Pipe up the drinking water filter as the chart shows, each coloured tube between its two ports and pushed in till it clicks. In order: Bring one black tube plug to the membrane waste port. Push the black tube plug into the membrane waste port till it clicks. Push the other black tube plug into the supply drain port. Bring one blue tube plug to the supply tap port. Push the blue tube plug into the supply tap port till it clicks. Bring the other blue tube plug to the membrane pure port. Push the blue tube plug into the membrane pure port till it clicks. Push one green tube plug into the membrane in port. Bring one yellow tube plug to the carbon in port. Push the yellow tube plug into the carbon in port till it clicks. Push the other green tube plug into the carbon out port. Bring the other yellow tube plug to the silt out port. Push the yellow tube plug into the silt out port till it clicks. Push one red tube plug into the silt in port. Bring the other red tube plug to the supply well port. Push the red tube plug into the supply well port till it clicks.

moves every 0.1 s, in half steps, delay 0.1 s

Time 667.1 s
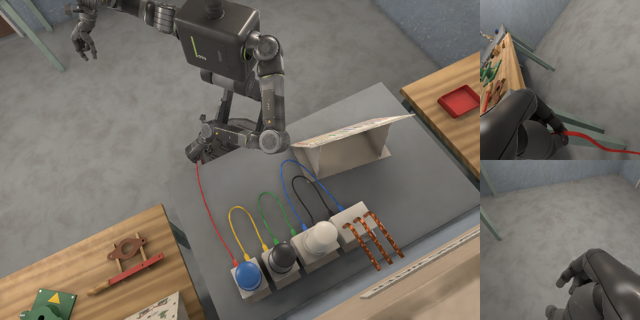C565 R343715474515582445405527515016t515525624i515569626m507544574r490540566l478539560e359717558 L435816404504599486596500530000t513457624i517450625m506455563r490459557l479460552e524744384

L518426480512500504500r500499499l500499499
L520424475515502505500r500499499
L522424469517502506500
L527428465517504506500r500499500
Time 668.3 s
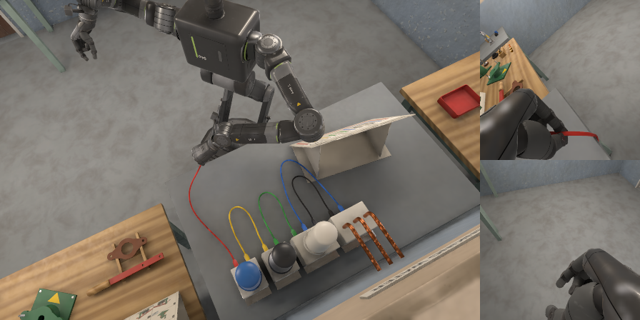C565 R343715474515582445405527515016t515525624i515569626m507544574r490540566l478539560e359717558 L451779387498600508597500525000t512456624i517450625m506455563r490457556l478459551e551712380

hold
hold
hold
hold
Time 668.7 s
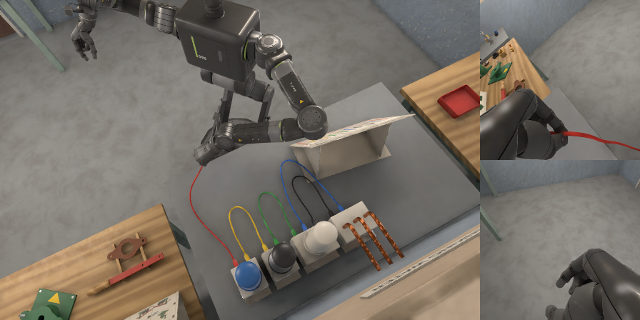C565 R343715474515582445405527515016t515525624i515569626m507544574r490540566l478539560e359717558 L453778386498600508597500525000t512456624i517450625m506455563r490457556l478459551e553709381

hold
L502498499
hold
L502498499501500502500
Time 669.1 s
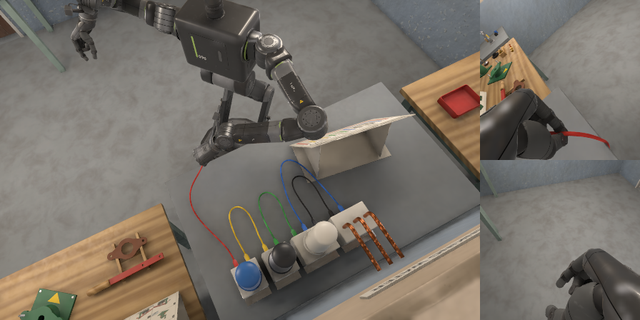C565 R343715474515582445405527515016t515525624i515569626m507544574r490540566l478539560e359717558 L453778386498600508597500525000t512456624i517450625m506455563r490457556l478459551e553709381

hold
hold
hold
hold
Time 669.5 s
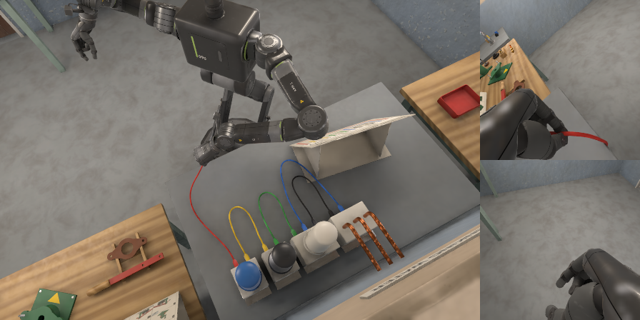C565 R343715474515582445405527515016t515525624i515569626m507544574r490540566l478539560e359717558 L453777386498600509597500525000t512456624i517450625m506455563r490457556l478459551e553709381

hold
hold
hold
hold
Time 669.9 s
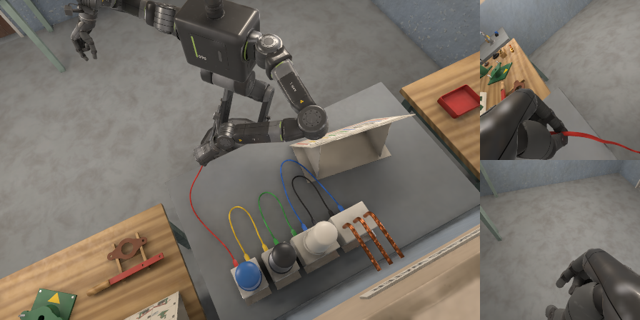C565 R343715474515582445405527515016t515525624i515569626m507544574r490540566l478539560e359717558 L453777386498600509597500525000t512456624i517450625m506455563r490457556l478459551e553709381

hold
hold
L511488491
L524478486502502499500
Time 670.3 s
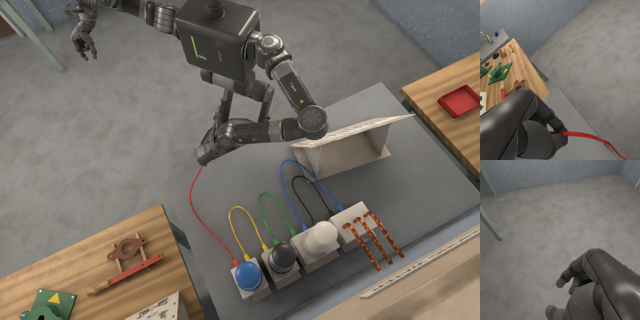C565 R343715474515582445405527515016t515525624i515569626m507544574r490540566l478539560e359717558 L453777386498600509597500525000t512456624i517450625m506455563r490457556l478459551e553709381

L540462477503504501500
L553452472503504501500
L564442465503506501500
L571440462504506500500
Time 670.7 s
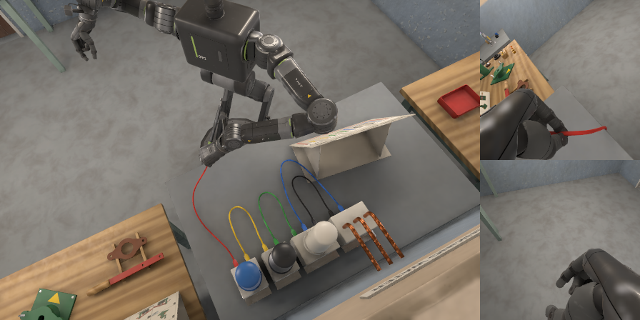C565 R343715474515582445405527515016t515525624i515569626m507544574r490540566l478539560e359717558 L461770382497599510597500523000t512456624i517450625m506455563r490457556l478459551e561705384

L575440461504506500500
L577444462504506500500
L578448464504508500500
L583454464504508500500
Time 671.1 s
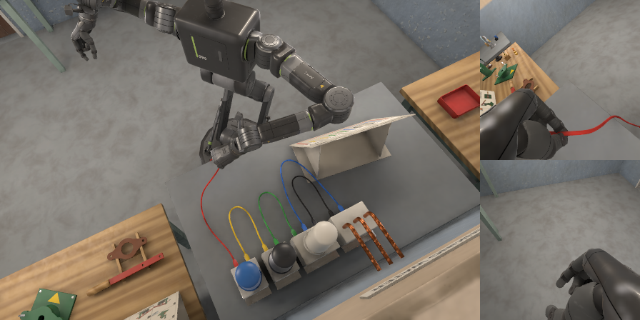C565 R343715474515582445405527515016t515525624i515569626m507544574r490540566l478539560e359717558 L475759375497599513598500519000t512456624i517450625m506455563r490457556l478459551e573703393

L587460464504508500500
L590466466502508499500
L592472467502510499500
L595480468502510499500
